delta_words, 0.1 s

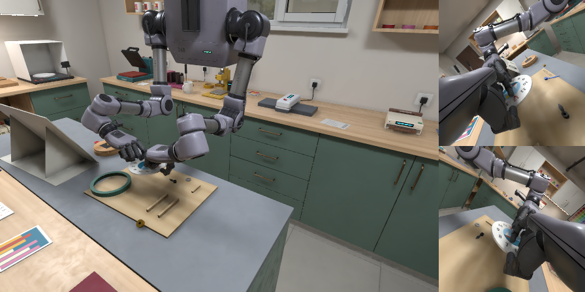R -290 466 765, 33 93 -17, 82 -37 -44, 10, tips 15 29 108, 22 64 109, 5 44 74, -11 40 66, -27 38 59. L -207 467 720, -32 93 17, 82 37 -44, 10, tips 16 -29 108, 22 -64 109, 5 -44 74, -11 -40 66, -27 -38 59. Base. Camera 1453, 1 46 89, 100 -2 0

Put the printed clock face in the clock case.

R right 3 up 1 near 2 tipaway 0 close 10t500508498i500499500m500500500r500500500l500500500 L left 2 away 1 tipaway 0 close 10t501493498i500501500m500500500r500501500l500500500 B500499499
